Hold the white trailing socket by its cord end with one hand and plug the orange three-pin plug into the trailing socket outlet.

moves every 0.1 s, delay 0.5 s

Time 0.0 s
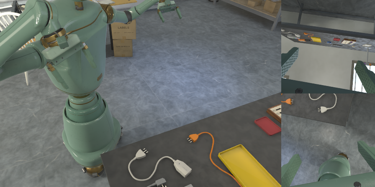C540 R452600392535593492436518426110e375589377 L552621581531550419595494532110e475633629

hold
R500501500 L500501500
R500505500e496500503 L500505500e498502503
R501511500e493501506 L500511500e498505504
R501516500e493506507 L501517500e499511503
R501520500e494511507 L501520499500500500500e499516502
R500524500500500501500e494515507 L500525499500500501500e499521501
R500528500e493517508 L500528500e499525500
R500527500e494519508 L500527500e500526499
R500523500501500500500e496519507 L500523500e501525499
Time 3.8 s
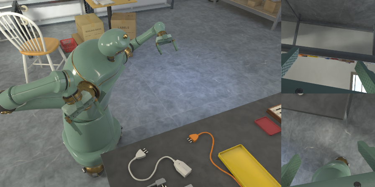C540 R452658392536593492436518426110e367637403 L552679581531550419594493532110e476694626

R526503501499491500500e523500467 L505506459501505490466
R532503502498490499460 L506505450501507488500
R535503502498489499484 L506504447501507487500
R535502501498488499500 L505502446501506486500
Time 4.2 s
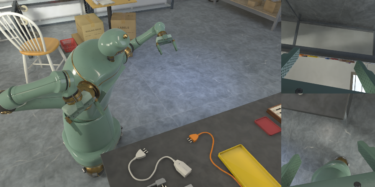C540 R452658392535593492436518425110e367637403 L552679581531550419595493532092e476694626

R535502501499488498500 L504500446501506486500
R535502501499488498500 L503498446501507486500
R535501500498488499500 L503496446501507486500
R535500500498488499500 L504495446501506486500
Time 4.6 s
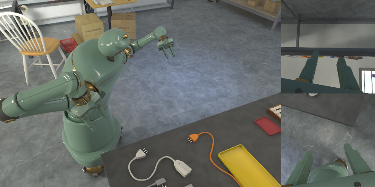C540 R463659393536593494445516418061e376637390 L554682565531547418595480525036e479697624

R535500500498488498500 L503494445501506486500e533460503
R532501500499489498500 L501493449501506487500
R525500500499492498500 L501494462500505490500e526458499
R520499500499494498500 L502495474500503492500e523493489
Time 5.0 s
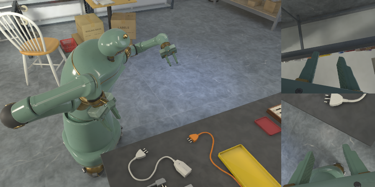C540 R477661393538593498460515410056e389633380 L557682542532543416591461515036e487696623

R517499501499494499500 L502495476500503493500
R518500500499493499500 L501495471500504493500
R524500499499491499500 L501493462501505491500
R531500499499490499500 L502490452501506488500
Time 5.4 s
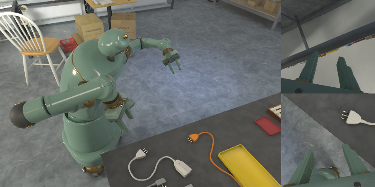C540 R492661393538592502475513404056e402627376 L558680520532540414583444505036e501679624

R535501499499489499500 L502489447501506486500
R535501499498488498500 L501488446501506486500
R534501499498487498500 L501487447502507486500e534501452
R534501499498487498500 L501488448502507486500e530496453
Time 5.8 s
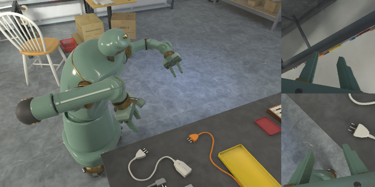C540 R500661393538592504484511402056e408623376 L559678508531537412577436500036e512682617

R534502499499488498500 L501488448501507485500
R534502499499488498500 L501488448501507486500
R533502499498488498500 L501487447501507486500
R532502499498488499500 L502488448501507485500
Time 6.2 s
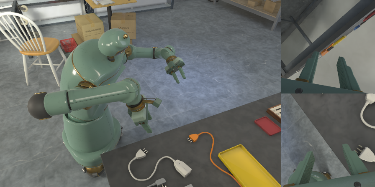C540 R514662393538592508500509400056e421617377 L560674487529533410564423493036e529691597

R531503499498487499500 L502489448501507484500
R531504499498487498500 L502490448501507485500
R530504499498488498500 L502490447501507484500
R528504500498488498500 L503491448501507485500
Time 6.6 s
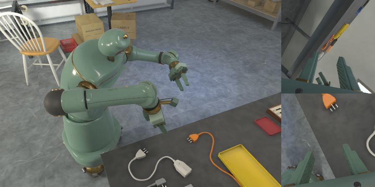C540 R528663392537592513518507402056e435615378 L561670464526530408546413484036e540689577

R525504501498489498500e528513501 L503493452501504491500
R522504500499490499500e524514501 L503495458
R517504499499492499500e519510502 L503496467
R511503501499495499500e513505503 L503498478
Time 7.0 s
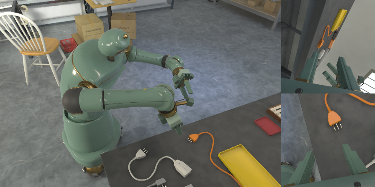C540 R541665392535592517535504407056e449615380 L562665442522527406524405478036e546684557

R505500501499498499500 L502498490
hold
hold
hold
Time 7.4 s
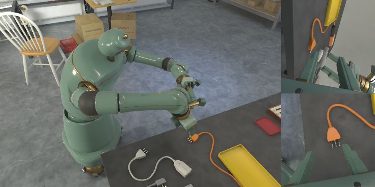C540 R552668391533592520550501413056e461619382 L563663421519527406509404475036e546678538

hold
hold
hold
R498498500
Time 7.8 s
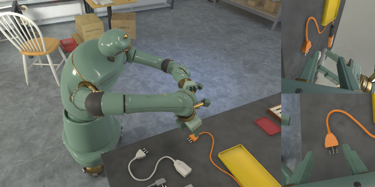C540 R555669391533592521554500416056e464620383 L564663415520526406509404475036e544676532

hold
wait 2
R503507500498500503500e510506501
R506516500497499505500e516510502
R507523500497499505500e516513501
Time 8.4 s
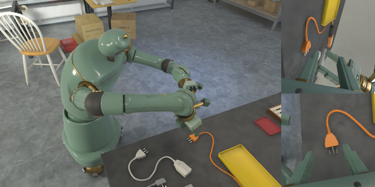C540 R555668391533592521554500416056e464620383 L564662415520526406509404475036e544677533

R504524500497500504500e512513499
R502523500e507513496
R501518501
R500514500
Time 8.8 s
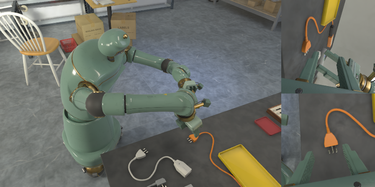C540 R556670391530593519554500416056e465621383 L564662415520526406509404475036e544677533

R500510500
R500505500
hold
hold
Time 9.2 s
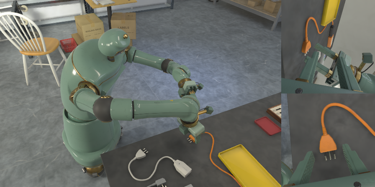C540 R558680391525595517554500416056e471626383 L564662415520526406509404475036e544676533

R499499500500500500460
R499499500500500500460
R499499500500500500463
R499499501
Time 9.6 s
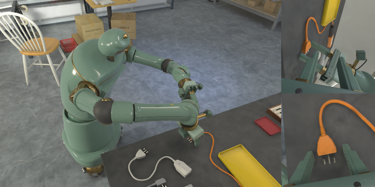C540 R558684391526595517554500416056e471628382 L564663415520526406509404475036e544676533

hold
hold
hold
R500493500 L500502499499500499500
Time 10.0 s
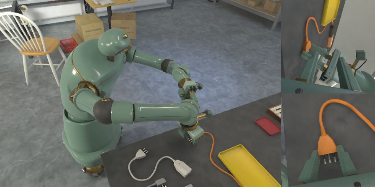C540 R558684391526595517554500416034e471628382 L564663415520526406509404475036e544676533

R500487501 L501505497498500499500
R501481502502503501500 L502508493498500499500
R503478503505506502500 L502508490498500499500
R505479505507508503500e510500507 L503508488498500499500
R506482506508509504500e511510503 L503507488498500499500
R506486505508510504500e513516500 L503506488498500499500
R505489505507509504500e512520498 L502504489
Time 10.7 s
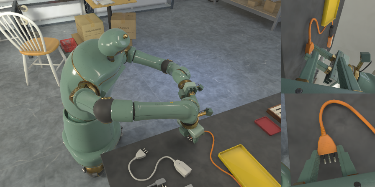C540 R558681391525595517554500416034e471627382 L564664414520524405508403477036e544678532

R504493504506507503500e511520498 L501502491499500500500e497501494
R502495502504505502500e508517498 L501500493e497501493
R501497501
R500498501501501500500
